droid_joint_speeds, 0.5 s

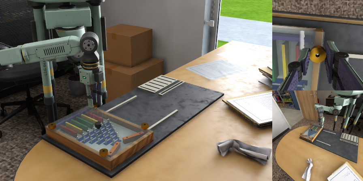R joints 56 96 -72 135 -73 99 -142, 539 67 79, 0 0 -100, -69 73 0, 25. Torso joints 530. Base. Camera 1732 -3 668, -89 18 -42, 21 98 -1

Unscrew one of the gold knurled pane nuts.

[-0.02, -0.05, 0.02, 0.00, -0.02, 0.05, -0.42, 0.84, 0.000, 0.000, 0.000, 0.000]
